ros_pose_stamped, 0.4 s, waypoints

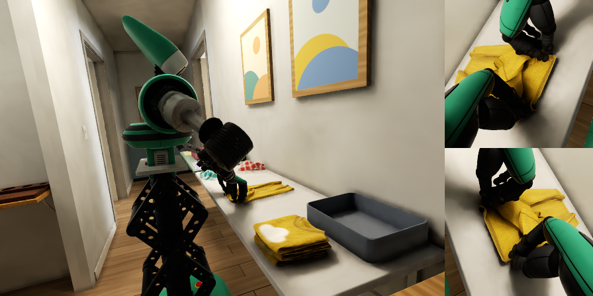R 268 -83 16, 1 -1 -100, 79 61 0, 0, tips 15 44 124, 22 51 126, 5 55 124, -12 47 122, -28 49 109. L 263 31 17, 0 -1 -100, -79 61 -1, 0, tips 12 -45 124, 21 -47 125, 2 -56 125, -13 -47 122, -28 -49 109. Base. Camera -28 -964 408, 28 95 -16, 95 -29 -9
right_pose: {position: {x: 0.2683, y: -0.0830, z: 0.0161}, orientation: {x: 0.442, y: 0.897, z: -0.001, w: 0.006}}
right_gripper: {position: 0.0000}
right_thumb: {thumb_x: 0.0147, thumb_y: 0.0439, thumb_z: 0.1240}
right_index: {index_x: 0.0223, index_y: 0.0509, index_z: 0.1259}
right_middle: {middle_x: 0.0047, middle_y: 0.0550, middle_z: 0.1243}
right_ring: {ring_x: -0.0124, ring_y: 0.0474, ring_z: 0.1219}
right_little: {little_x: -0.0281, little_y: 0.0486, little_z: 0.1094}
left_pose: {position: {x: 0.2630, y: 0.0306, z: 0.0168}, orientation: {x: 0.439, y: -0.898, z: 0.005, w: 0.000}}
left_gripper: {position: 0.0000}
left_thumb: {thumb_x: 0.0123, thumb_y: -0.0451, thumb_z: 0.1236}
left_index: {index_x: 0.0213, index_y: -0.0470, index_z: 0.1245}
left_middle: {middle_x: 0.0024, middle_y: -0.0558, middle_z: 0.1252}
left_ring: {ring_x: -0.0126, ring_y: -0.0472, ring_z: 0.1219}
left_little: {little_x: -0.0280, little_y: -0.0492, little_z: 0.1093}
base: {forward: 0.0000, left: 0.0000, turn_left: 0.000}

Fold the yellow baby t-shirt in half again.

right_pose: {position: {x: 0.2717, y: -0.0824, z: 0.0367}, orientation: {x: 0.443, y: 0.897, z: -0.005, w: 0.003}}
right_thumb: {thumb_x: 0.0205, thumb_y: 0.0802, thumb_z: 0.1021}
right_index: {index_x: 0.0181, index_y: 0.0278, index_z: 0.1142}
right_middle: {middle_x: 0.0050, middle_y: 0.0446, middle_z: 0.1195}
right_ring: {ring_x: -0.0124, ring_y: 0.0473, ring_z: 0.1219}
right_little: {little_x: -0.0280, little_y: 0.0486, little_z: 0.1094}
left_pose: {position: {x: 0.2678, y: 0.0314, z: 0.0388}, orientation: {x: 0.440, y: -0.898, z: 0.002, w: 0.002}}
left_gripper: {position: 0.0002}
left_thumb: {thumb_x: 0.0206, thumb_y: -0.0811, thumb_z: 0.1023}
left_index: {index_x: 0.0183, index_y: -0.0275, index_z: 0.1137}
left_middle: {middle_x: 0.0046, middle_y: -0.0434, middle_z: 0.1202}
left_little: {little_x: -0.0271, little_y: -0.0497, little_z: 0.1092}
base: {forward: 0.0002, left: 0.0000, turn_left: 0.000}
